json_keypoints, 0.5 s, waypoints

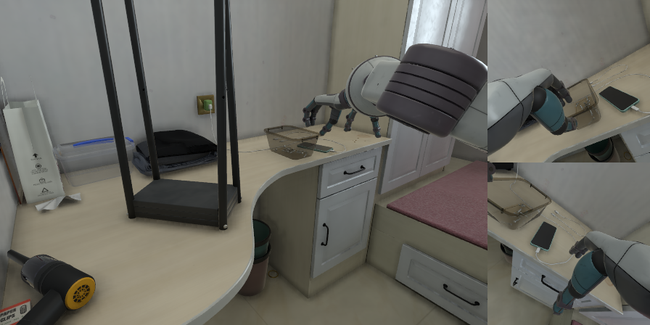R 881 -25 872, 0 0 -100, 100 5 0, 119, tips 21 -14 152, 30 130 154, 6 130 155. L 896 243 925, 42 0 -91, -91 -5 -42, 40, tips 21 -27 153, 30 -88 155, 5 -88 154. Camera 174 1062 1168, 78 -52 -34, -56 -83 -1
{"right": {"points": [881.0, -25.1, 991.6, 811.8, -28.5, 871.4, 950.6, -21.3, 871.7], "thumb": [21.3, -13.6, 151.9], "index": [29.9, 129.6, 153.6], "middle": [5.8, 130.3, 154.5]}, "left": {"points": [845.8, 243.2, 1033.6, 868.7, 241.0, 912.0, 923.5, 244.2, 937.3], "thumb": [21.4, -27.4, 153.1], "index": [29.6, -88.1, 154.5], "middle": [5.3, -88.3, 154.3]}}

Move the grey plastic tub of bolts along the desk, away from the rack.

{"right": {"points": [881.0, -24.7, 991.6, 811.9, -28.2, 871.5, 950.7, -21.0, 871.8], "thumb": [21.2, -13.5, 151.9]}, "left": {"points": [821.7, 244.6, 1058.8, 841.3, 242.5, 936.6, 896.9, 245.6, 960.5], "thumb": [21.5, -27.5, 153.2], "index": [29.6, -88.3, 154.6], "middle": [5.3, -88.4, 154.2]}}
